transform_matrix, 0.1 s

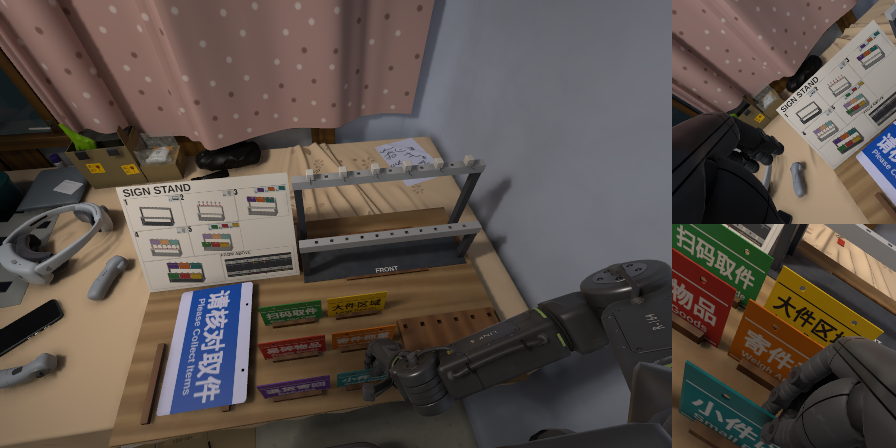R 295 -111 129, -14 21 -97, 99 0 -14, 0, tips 13 33 105, 20 46 106, 5 46 105, -8 34 55, -18 33 50. L 266 385 582, 0 0 -100, -100 0 0, 81, tips 13 10 103, 18 -89 104, 3 -90 105, -11 -90 102, -24 -88 86. Base. Head -8 50. Camera 127 -10 820, 64 -9 -77, -14 -99 0
right matrix: 0.029 0.990 -0.136 0.295 0.978 0.000 0.211 -0.111 0.209 -0.139 -0.968 0.129; gripper: 0.000; thumb: 0.013 0.033 0.105; index: 0.020 0.046 0.106; middle: 0.005 0.046 0.105; ring: -0.008 0.034 0.055; little: -0.018 0.033 0.050
left matrix: 0.000 -1.000 -0.002 0.266 -1.000 0.000 -0.001 0.385 0.001 0.002 -1.000 0.582; gripper: 0.081; thumb: 0.013 0.010 0.103; index: 0.018 -0.089 0.104; middle: 0.003 -0.090 0.105; ring: -0.011 -0.090 0.102; little: -0.024 -0.088 0.086
base: 0.000 0.000 0.000
head: -0.141 0.873

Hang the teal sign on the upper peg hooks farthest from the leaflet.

right matrix: 0.029 0.990 -0.136 0.295 0.978 0.000 0.211 -0.111 0.208 -0.139 -0.968 0.140; thumb: 0.013 0.037 0.104; index: 0.020 0.044 0.105; middle: 0.005 0.043 0.105; ring: -0.008 0.034 0.056
left matrix: 0.000 -1.000 -0.002 0.266 -1.000 0.000 -0.002 0.385 0.002 0.002 -1.000 0.582
